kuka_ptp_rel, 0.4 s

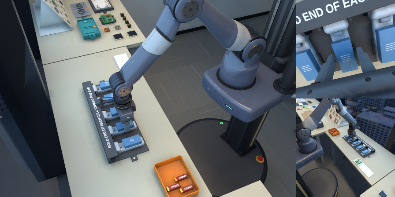R joints 12 57 79 0 44 0, 549 -105 40, -1 0 -100, -20 -98 1, 47. Torso joints 530. Base. Camera 863 532 933, -38 -57 -73, -83 55 0

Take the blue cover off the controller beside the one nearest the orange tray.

PTP_REL {A1 -0.04, A2 0.05, A3 -0.12, A4 -0.03, A5 0.12, A6 0.05}
GRIP(24.0)
